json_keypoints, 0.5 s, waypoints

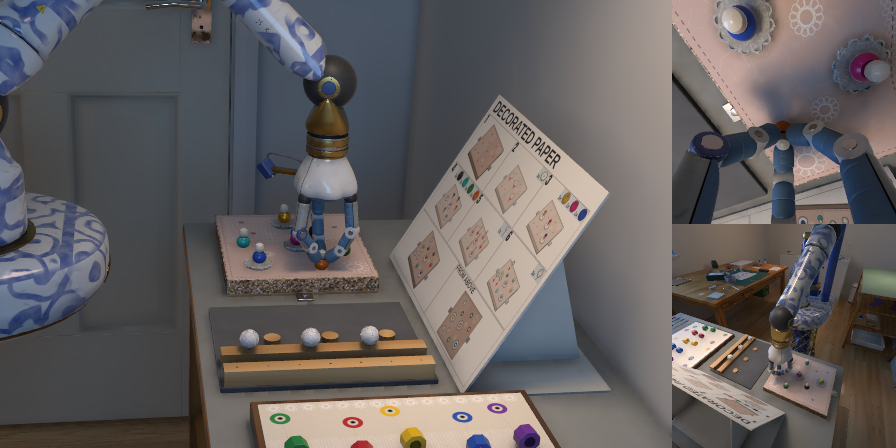R 532 102 832, 0 -3 -100, 85 53 -2, 7, tips 0 -12 145, 10 5 145, -10 5 146. Base. Camera 254 -1365 1474, 18 91 -37, 98 -18 5
{"arm": {"points": [532.4, 104.9, 952.2, 520.9, 94.7, 832.5, 543.7, 109.0, 832.1], "thumb": [0.0, -12.1, 145.3], "index": [9.7, 5.1, 145.5], "middle": [-9.9, 5.3, 146.1]}, "base": [0.0, 0.0, 0.000]}

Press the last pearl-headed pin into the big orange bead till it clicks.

{"arm": {"points": [532.7, 105.1, 951.0, 519.0, 93.5, 831.3, 545.6, 110.3, 830.8], "thumb": [0.0, -15.2, 144.9], "index": [11.5, 6.5, 145.0], "middle": [-11.2, 5.5, 146.4]}, "base": [0.1, 0.0, 0.000]}
